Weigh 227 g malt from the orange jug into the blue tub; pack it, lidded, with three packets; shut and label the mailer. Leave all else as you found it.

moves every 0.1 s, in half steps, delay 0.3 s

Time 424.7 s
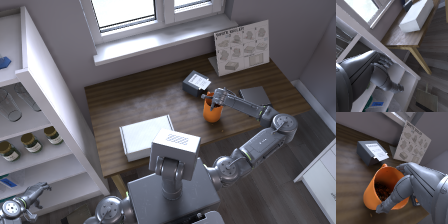C555 R544782461487599505531499595081t515485601i518597600m503592605r490589602l477583588e600730387 L355774334502600508479509403062t513498605i518424605m503424605r490423602l477422591e389731248

R503504497t500499500i500501500m500501500r500501500l500501500
Rt500499499i500501499m500501499l500501499
Rt498499499i500501499m500501499r500501499l500502499
Rt498498499i500501499m500502499r500502499l500503498
R504498498t499496497i500505496m500506495r500503498l500508495
R504480498t501489492i499511491m500511491r500516488l499514489
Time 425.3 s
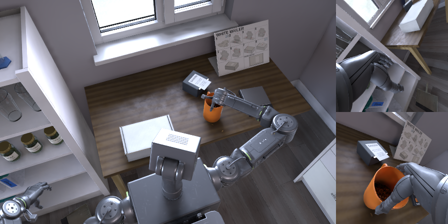C555 R544782461486599504531500595081t516482600i518600598m504595604r490592602l476584587e600730387 L355774334502600508479509403062t513498605i518424605m503424605r490423602l477422591e389731248

R502460499t498488488i499511490m500512490r500518487l498515487
R501440497t498491492i500506495
R501432497i500501500m500506495l499507493
R501434497
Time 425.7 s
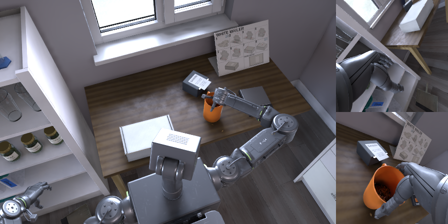C555 R545781461486599504531500595081t515476595i518607592m504603598r489601595l476596579e601730387 L355774334502600508479508403062t513498605i518424605m503424605r490423602l477422591e389731248

R501446497i500499501
R502466499
R500482500
hold
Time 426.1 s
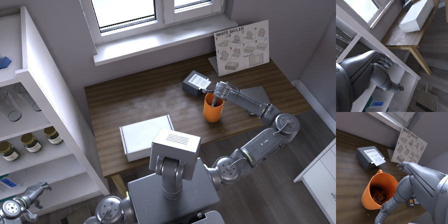C555 R545770461486599505531500595081t513469589i518611589m504611591r489611588l474604571e601728386 L355774334502600508479509403062t513498605i518424605m503424605r490423602l477422591e389731248

hold
hold
R477496484504484498500t500503503i500497503m500496503r500497503l501497503
R451494470507466497500t500505504i500495504m500494504r500494504l502495505
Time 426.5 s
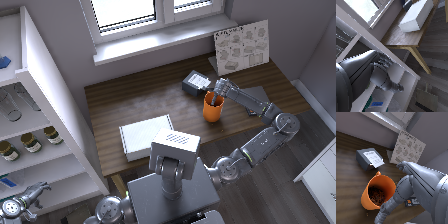C555 R544767461486599504530500595081t513469589i518610590m504611591r489611588l474604571e601727386 L355774334502600508479509403062t513498605i518424605m503424605r490423602l477422591e389731248

R424490456510448498500t500504504i500495504m500494504r500494504l502495505
R410488449512436497500t500503503i500494505m500495504r500494504l501495505
R401486444513430499500i500495504m500495504r500496504l500495504
R399488443514428498500t500502501i500494504m500495503r500496503l499495504
R399488443514428498500t500503502i500493505m500495504r500495503
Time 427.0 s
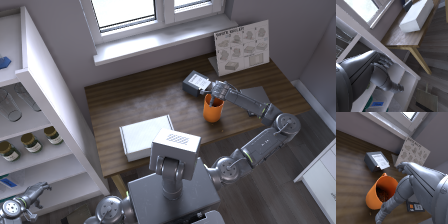C555 R538766457487599505515496599081t513472592i518606593m504606595r489606591l476598578e601727386 L355774334502600508479508403062t513498605i518424605m503424605r490423602l477422591e389731248

R399486443514428498500t500504502m500495503r500494504l500495503e486490517
R398486442514426498500t500503502i500494503m500496503l500496503e481488524
R398486442514426498500t500503502i500492504m500495503r500496503l500496503e478484528
R399486443513426499500t500504503i500493504m500495503r500495503
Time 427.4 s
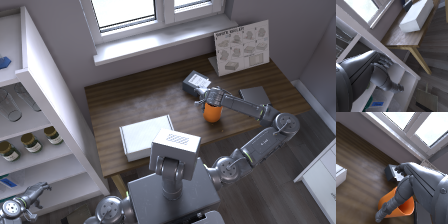C555 R521764448487599508474489596081t513475594i517599598m504600599r490601595l476592583e600727387 L355774334502600508479509403062t513498605i518424605m503424605r490423602l477422591e389731248

R401488444513430499500t500504503m500495503r500494503l501497502
R414488452511440499500t500504502i500495502m500495502r500494503l501497502
R433490461509452500500t500505502i500495501m500495501r500495501l500497502
R460494475507470501500t500505503i500495501m500495501r500495501l500497502
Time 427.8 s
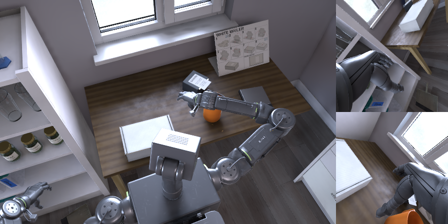C555 R503762439485598510436483575081t513480598i517591603m504594603r490595600l476587586e596725392 L355774334502600508479509403062t513498605i518424605m503424605r490423602l477422591e389731248

R481496487503484501500t500505503i500496500m500496500r500495500l500497502
R496498495t500505502i500496500m500494500r500495500l500496502
Rt500506502i500496500r500495500l500496502
Rt500505502i500496500m500494500r500495500l500496502
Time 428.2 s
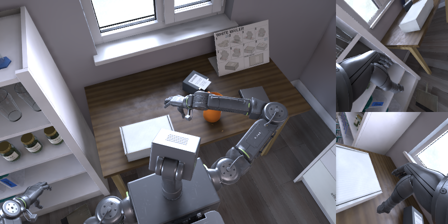C555 R490760432482598511416479551081t513485601i517584606m504588605r490588602l476584588e591723398 L355774334502600508479508403062t513498605i518424605m503424605r490423602l477422591e389732248

Rt500507501i500496500m500494500r500495500l500496502
Rt500507501i500496500r500495500l500496501 B500499500
Ri500496500m500495500r500495500l500495501 B501494498
Rt500504500i500496500m500495500r500495500l500496500 B502487496
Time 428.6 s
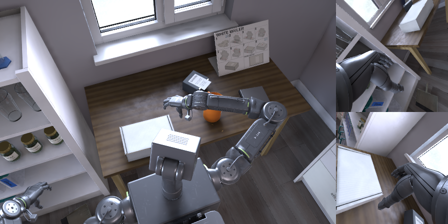C555 R489760431482598510415479549076t513491604i517579606m504582605r490582602l476579590e590723398 L355774334502600508479509403062t513498605i518424605m503424605r490423602l477422591e389732248

Rt500504500i500496500m500495501r500495500l500498499 B502479494
Ri500496500m500495501r500495500 B503471492
Rt500503500i500496500m500495500r500495500 B504464490
Rt500503500i500496500m500495500r500495500l500498499 B505457488
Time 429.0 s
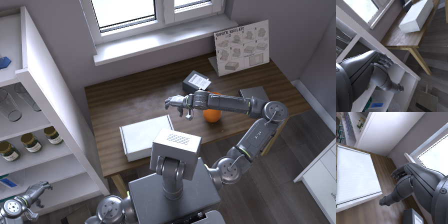C555 R492760432482598510415480549063t513499605i517574606m504575605r490575602l477570593e593723399 L357774335502600508479509403062t513498605i518424605m503424605r490423602l477422591e391732249

Rt500503500i500496500m500495500r500495500l500495500 B505451486
Rt500503500i501495500m500495500r500495500l500494500 B506446485
Rt500503500i501495500m499494500r500495500l500494500 B506441483
Rt500504500i500495500m499494500r500495500l500495500 B506436482
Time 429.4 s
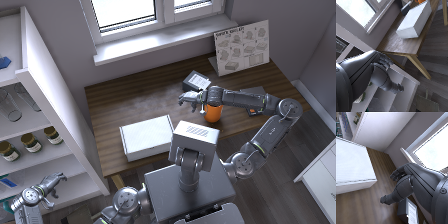C555 R509760439482598511417479552053t513503605i517569606m504569605r490569602l477569592e609723402 L371774346502600508476509403062t513498605i518424605m503424605r490423602l477422591e403731259

Ri500494500m500494500r500495500l500495500 B507433481
Rt500504500i500494500m500494500r500495500l500495500 B507431481
Rt500505500i500494500m500494500r500495500l500495500 B507429480
Rt500505500i500494500m500494500r500495500l500495500 B507428480
